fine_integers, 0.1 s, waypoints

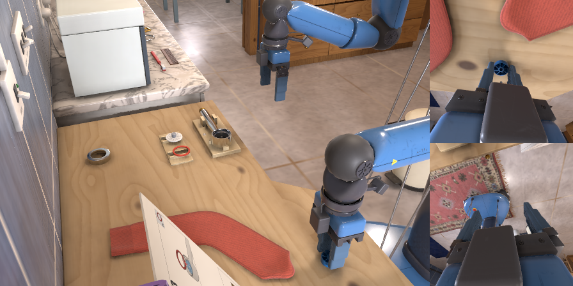R 393 -240 112, 0 0 -100, 0 -100 0, 94. L 486 276 21, 0 0 -100, -1 -100 0, 33. Base. Camera 833 741 636, -22 -80 -55, -96 28 -2
39323,-23982,11205,31408,14,-9,9400,48633,27607,2122,31414,-159,24,3284,0,0,0

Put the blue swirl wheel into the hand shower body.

39389,-23972,11259,31409,14,-2,9400,48597,27628,2610,31416,0,-11,2800,-1,-1,0
